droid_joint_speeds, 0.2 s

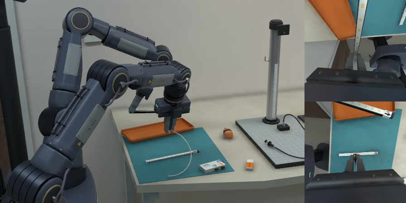R joints -53 65 -10 53 12 71 114, 418 270 115, -13 26 -96, 93 35 -3, 9. L joints 42 15 24 98 -32 94 -8, 291 407 139, -51 1 -86, -2 -100 0, 11. Torso joints 431. Camera 359 -1314 830, 0 93 -36, 100 -2 -4

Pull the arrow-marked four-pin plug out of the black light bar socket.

[-0.25, 0.28, -0.17, -0.15, -0.02, -0.18, 0.62, 1.00, 0.19, 0.24, -0.22, -0.30, 0.16, -0.05, 0.25, 1.00, 0.000]
